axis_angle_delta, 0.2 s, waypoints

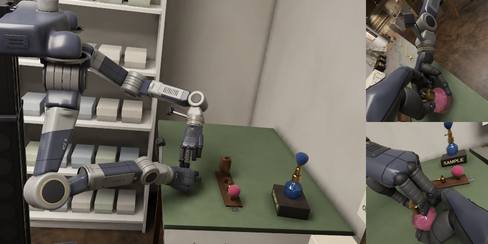R 484 -139 31, 32 76 -57, 92 -38 0, 52, tips 16 14 124, 24 81 125, 6 81 125, -10 43 55, -22 42 50. L 486 -135 75, 2 -11 -99, 45 89 -9, 22, tips 14 -28 124, 24 -65 125, 6 -65 125, -10 -42 56, -22 -42 51. Base. Camera 92 -1174 697, 31 87 -38, 95 -28 11

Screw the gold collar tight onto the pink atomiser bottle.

right position: 0.0 0.0 -0.2; rotation: -0.70 0.71 0.11 0.7; gripper: 3.8; thumb: 0.1 3.2 -0.8; index: -0.2 -1.7 -0.2; middle: 0.0 -1.5 -0.3; ring: 0.0 0.0 0.0; little: 0.1 -0.1 0.0
left position: 0.0 0.0 -0.1; rotation: 0.61 0.08 0.79 0.3; gripper: 0.6; thumb: 0.0 -0.8 -0.3; index: -0.1 0.4 -0.1; middle: 0.1 0.3 -0.2; ring: 0.0 0.0 0.0; little: 0.1 0.1 0.1
base: 0.0 0.0 0.0
